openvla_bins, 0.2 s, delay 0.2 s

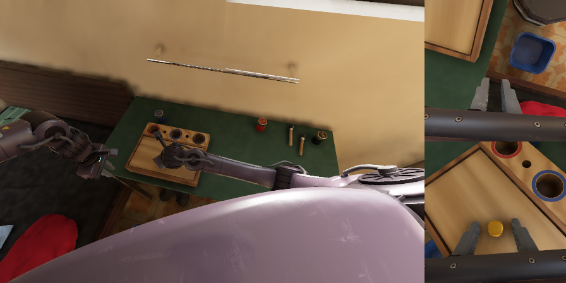R -205 59 724, -38 5 92, 74 -58 34, 50. L -397 115 636, 0 51 86, -1 86 -51, 18. Base. Camera 723, 0 -51 -86

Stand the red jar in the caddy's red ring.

129 127 126 128 128 128 150 128 128 128 128 128 128 42 128 128 128
